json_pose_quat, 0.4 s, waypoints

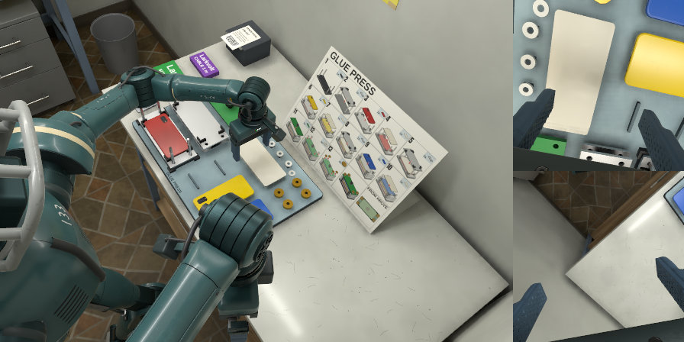R 404 -102 437, 0 0 -100, 0 100 0, 110. L 469 386 115, -1 -1 -100, -87 -49 1, 84. Base. Camera 394 -297 1054, 7 54 -84, 100 -8 4
{"right": {"position": [0.404, -0.102, 0.437], "rotation": [0.001, 0.001, 1.000, 0.000], "gripper": 0.110}, "left": {"position": [0.469, 0.386, 0.115], "rotation": [0.005, 0.864, -0.503, -0.001], "gripper": 0.084}, "base": [0.000, 0.000, 0.000]}

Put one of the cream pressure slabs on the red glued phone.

{"left": {"position": [0.521, 0.358, 0.109], "rotation": [0.001, 0.865, -0.501, 0.001]}}
